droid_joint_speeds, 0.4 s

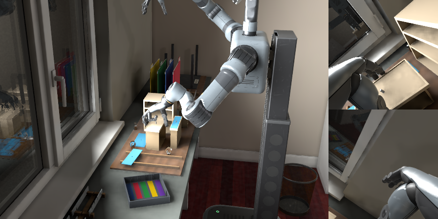R joints 88 80 -41 107 88 -98 47, 554 -248 647, 0 0 -100, 100 0 0, 96, tips 17 -13 122, 29 106 123, 6 107 125, -18 107 121. L joints 33 44 -71 118 8 -76 82, 485 48 128, 0 -1 -100, -100 5 0, 90, tips 16 7 124, 28 -100 125, 6 -100 124, -13 -40 67. Torso joints 719. Base. Camera 99 1905 967, 17 -91 -37, -98 -18 1

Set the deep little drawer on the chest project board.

[0.00, 0.00, 0.00, 0.00, 0.00, 0.00, 0.00, 0.00, 0.000, 0.000, 0.000, 0.000, 0.000, 0.000, 0.000, 0.000, 0.000, 0.000, 0.000, 0.000, 0.00, 0.00, 0.00, 0.00, 0.00, 0.00, 0.00, 0.18, 0.000, -0.015, 0.000, 0.001, 0.015, 0.000, 0.000, 0.016, 0.000, 0.000, 0.000, 0.000, 0.000, 0.000, 0.000, 0.000]
